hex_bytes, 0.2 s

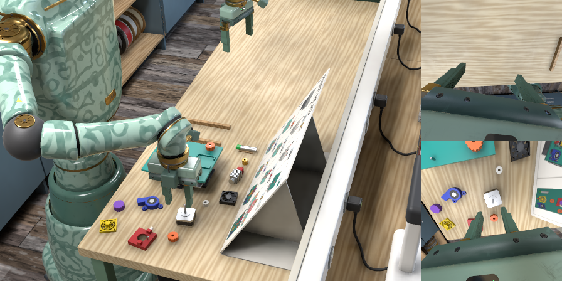R -136 973 1036, 0 100 0, 96 1 -28, 39. L 26 904 1659, 1 100 0, -60 0 -80, 110. Base. Camera 1055, -4 61 79, 100 6 0

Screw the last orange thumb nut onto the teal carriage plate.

7647F481A8058004F7A4D800800800800800800000800800800
